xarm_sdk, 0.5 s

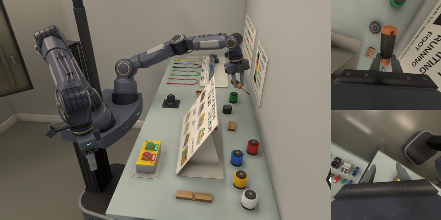R 303 -529 215, 0 0 -100, -73 68 0, 56. L 699 208 191, 20 -5 -98, 86 50 15, 28. Base. Camera 757 -1015 769, -31 80 -52, 94 33 -4
right.set_servo_cartesian([303.3, -528.7, 214.9, 179.8, -0.1, -132.8])
right.set_gripper_position(433)
left.set_servo_cartesian([699.4, 207.7, 191.1, 171.1, 8.3, 118.8])
left.set_gripper_position(217)
base.move(0.0, 0.0, 0.0)

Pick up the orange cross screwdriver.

right.set_servo_cartesian([306.2, -500.5, 312.6, 179.7, -0.1, -113.6])
left.set_servo_cartesian([577.3, 193.7, 203.4, 191.5, 10.2, 155.2])
left.set_gripper_position(0)
